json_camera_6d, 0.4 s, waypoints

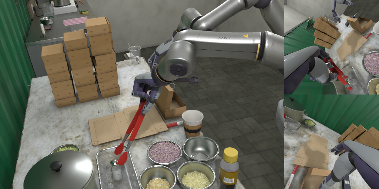R 109 -114 1210, 9 86 51, -99 4 11, 106, tips 16 -12 136, 28 115 137, 5 116 138, -18 116 134. L -1 42 867, -31 86 40, 39 50 -77, 2, tips 17 -32 137, 24 -69 138, 6 -32 79, -11 -28 70. Camera 777, -9 -86 -51
{"right": {"position": [0.109, -0.114, 1.210], "rotation": [-0.076, 0.515, -0.854, -0.993, 0.038, 0.111], "gripper": 0.106, "thumb": [0.016, -0.012, 0.136], "index": [0.028, 0.115, 0.137], "middle": [0.005, 0.116, 0.138], "ring": [-0.018, 0.116, 0.134]}, "left": {"position": [-0.001, 0.042, 0.867], "rotation": [0.866, 0.085, 0.492, 0.391, 0.498, -0.774], "gripper": 0.002, "thumb": [0.017, -0.032, 0.137], "index": [0.024, -0.069, 0.138], "middle": [0.006, -0.032, 0.079], "ring": [-0.011, -0.028, 0.070]}}

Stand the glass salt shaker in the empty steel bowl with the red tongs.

{"right": {"position": [0.109, -0.114, 1.210], "rotation": [-0.076, 0.515, -0.854, -0.993, 0.037, 0.111], "gripper": 0.106, "thumb": [0.016, -0.012, 0.136], "index": [0.028, 0.115, 0.137], "middle": [0.005, 0.116, 0.138], "ring": [-0.018, 0.116, 0.134]}, "left": {"position": [-0.012, 0.071, 0.887], "rotation": [0.866, 0.087, 0.493, 0.391, 0.499, -0.774], "gripper": 0.000, "thumb": [0.017, -0.039, 0.135], "index": [0.024, -0.062, 0.136], "middle": [0.005, -0.031, 0.079], "ring": [-0.011, -0.028, 0.070]}}
